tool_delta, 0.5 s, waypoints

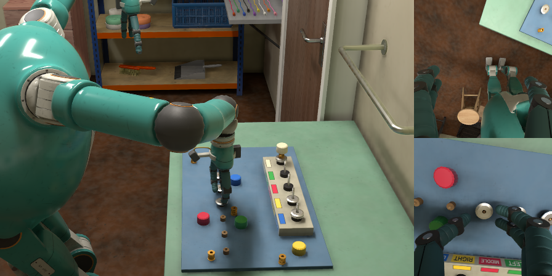R 36 827 1197, 0 100 0, -21 1 98, 37, tips 0 -28 146, 12 27 147, -12 27 147. L -224 567 1618, 0 100 0, 33 0 -94, 126, tips 0 75 145, 12 -74 147, -12 -74 147. Base. Camera 880, 0 49 87, 100 0 0

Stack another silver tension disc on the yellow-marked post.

R499500522500500500492t500504499i500496499m500496499 L500500500
